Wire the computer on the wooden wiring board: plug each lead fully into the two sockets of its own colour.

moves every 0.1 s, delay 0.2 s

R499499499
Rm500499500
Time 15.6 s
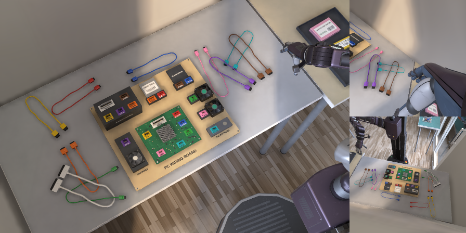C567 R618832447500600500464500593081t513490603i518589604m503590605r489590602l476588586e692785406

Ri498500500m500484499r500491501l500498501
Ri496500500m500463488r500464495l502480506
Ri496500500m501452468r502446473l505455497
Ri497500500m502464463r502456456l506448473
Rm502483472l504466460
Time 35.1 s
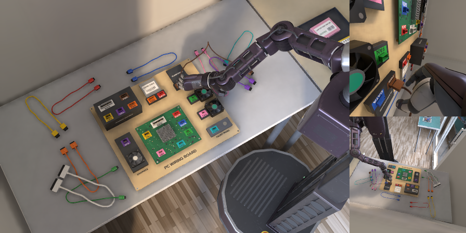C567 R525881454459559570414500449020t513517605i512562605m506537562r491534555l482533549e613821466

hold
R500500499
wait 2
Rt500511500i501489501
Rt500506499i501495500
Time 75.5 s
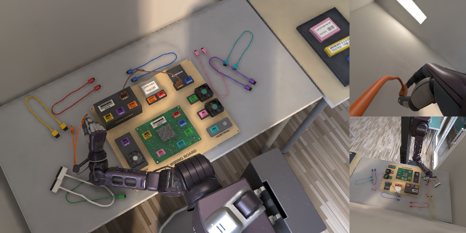C567 R438850395456495589548415519010t512524604i512555605m505538553r492537547l482535543e512862340

R528501518481511518500t502521493i503480493e485496468
R529502519479510517500e487496474
R530502521478509516500
R531503523477508514500i504480493e496499495
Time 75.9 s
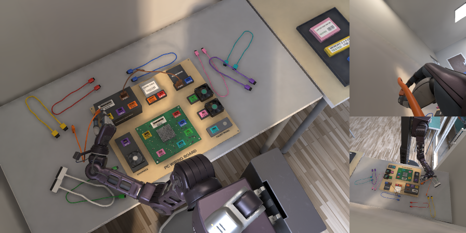C567 R450851403471510595572437529010t512524604i512555605m505538553r492537547l482535543e506861326

R532505523476505513500e498500502
R532507524474502513500e498499502
R531509523474499512500e492497500
R529512521475496510500e493498504
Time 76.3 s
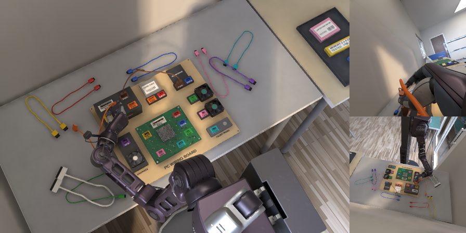C567 R463854413476536590586465536009t512525604i514555605m505538553r492537547l482535543e504861322

R524518518477493509500t505520493i501479492e499500509
R518522514482492507500e499500508
R510524507e498499499
R503521501497499501500
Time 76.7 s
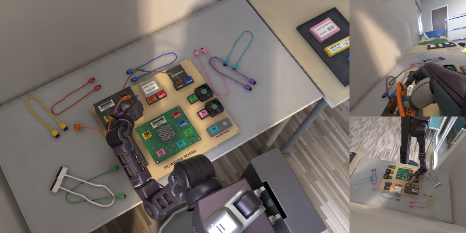C567 R475862422463562569587497550009t511525604i515555606m505538553r492537547l482535543e503860325

R500512498t504516495i501484495
R500504498500500500500t503509497i499490497l500500499
R500500499i500491497
hold
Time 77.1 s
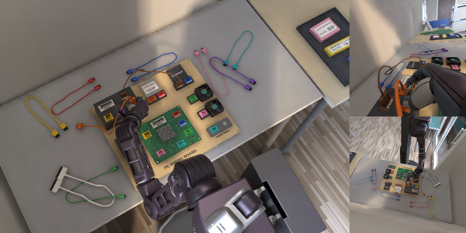C567 R476869423460565564585501552009t513525604i514555605m505538553r492537547l482535543e503860323

Ri501491498
hold
hold
hold
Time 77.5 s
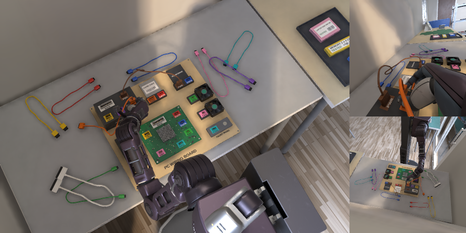C567 R476869423460565564585501552010t514524604i513556605m505538553r492537546l482535542e503860323

Rt500509498
hold
hold
hold
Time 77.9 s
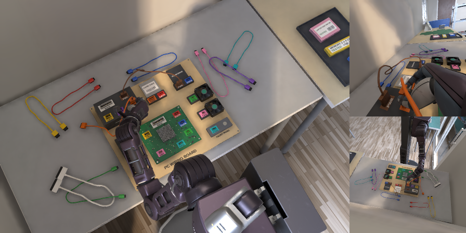C567 R476869423460565564585501552010t514524604i512556606m505538553r492537546l482535542e503860323

hold
R500500499500500499500
R499503499499498494500
R498506500498497490500t499509497i502490497
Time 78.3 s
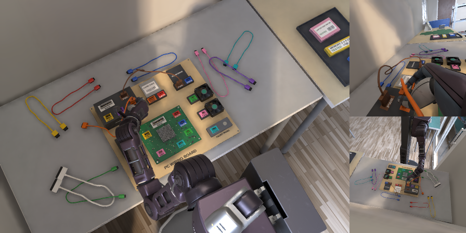C567 R476869423460565564585501552010t514524604i512556606m505538553r492537546l482535542e503860323

R498506500498498492500
R499504499
R500505498
R501506499
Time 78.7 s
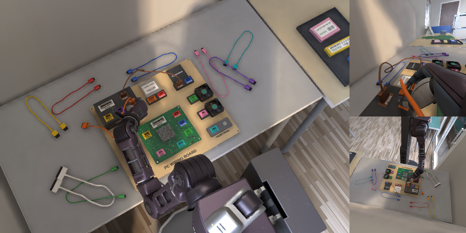C567 R476871423465570562584494554010t512524604i513556605m505538553r492537546l482535542e502860325

hold
R501502499
hold
Rt501512498i501490498
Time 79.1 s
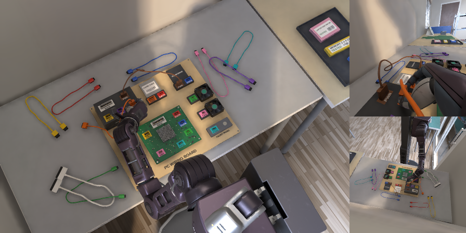C567 R476873423465570562584494554011t513523604i513555605m505538553r492537546l482535542e503860324

Rt500514497i501488497
Rt501516496i502486496
Rt500517494i502483494
R500500500499500499500t501520493i503480493
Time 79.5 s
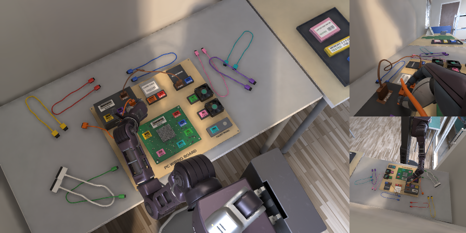C567 R476873423465570562584494554010t513524604i513556605m505538553r492537546l482535542e503860324

R500500500495500497500i503479492
R500501500491501495500e483494506
R500501500488502494500e473490505
R499501500487502494500e469487506
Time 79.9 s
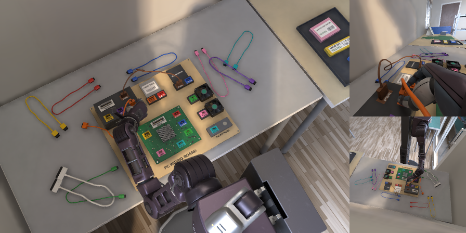C567 R476873423467574559584494555009t514524604i512555605m505538553r492537546l482535542e500859326

R500501501487501493500t499521493e469486507
R500502501487501493500t501521493e470484508
R499502500487501493500e471483509
R499502500487501492500e472481510
